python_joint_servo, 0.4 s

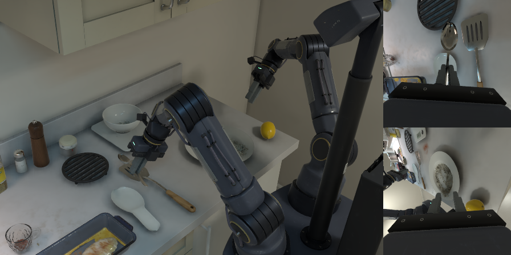R joints 18 41 -27 65 37 98 134, 489 -363 143, -3 74 -67, 3 -67 -74, 30. L joints -7 32 8 103 120 -55 34, 513 206 104, 28 31 -91, -25 -89 -38, 7. Torso joints 574. Camera -364 960 1054, 54 -63 -56, -74 -68 4
right.servo_j([0.318, 0.713, -0.473, 1.136, 0.642, 1.716, 2.336])
right.gripper.move(0.030)
left.servo_j([-0.128, 0.554, 0.142, 1.801, 2.089, -0.956, 0.596])
left.gripper.move(0.007)
torso.move(0.574)

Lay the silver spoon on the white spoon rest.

right.servo_j([0.318, 0.715, -0.473, 1.135, 0.644, 1.715, 2.335])
left.servo_j([0.063, 0.362, 0.130, 2.060, 2.157, -0.686, 0.588])
left.gripper.move(0.000)
